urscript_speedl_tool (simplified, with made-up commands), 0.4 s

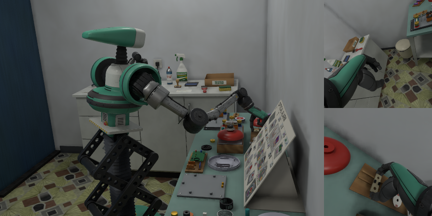R 472 623 1637, 0 100 0, 95 0 -31, 60, tips 15 10 124, 24 84 125, 7 85 125, -10 40 58, -21 40 53. L -83 455 2197, 0 100 1, -90 0 -43, 30, tips 15 -24 125, 24 -69 126, 6 -69 125, -10 -41 66, -21 -39 59. Base. Camera 648, -2 28 96, 100 7 0

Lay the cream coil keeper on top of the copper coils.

right: speedl(in_tool([0.002, -0.002, -0.032, 0.00, 0.00, 0.00]), a=5)
right: rq_move(135)
right: set_thumb([0.000, 0.000, 0.000])
right: set_index([0.000, 0.000, 0.000])
right: set_middle([0.000, 0.000, 0.000])
right: set_ring([0.000, 0.004, -0.003])
right: set_little([-0.001, 0.002, -0.003])
left: speedl(in_tool([0.000, 0.000, 0.000, 0.00, 0.00, 0.00]), a=5)
left: rq_move(175)
left: set_thumb([0.000, 0.000, 0.000])
left: set_index([0.000, 0.000, 0.000])
left: set_middle([0.000, 0.000, 0.000])
left: set_ring([0.000, 0.000, 0.000])
left: set_little([0.000, 0.000, 0.000])
set_base([0.000, 0.000, 0.000])
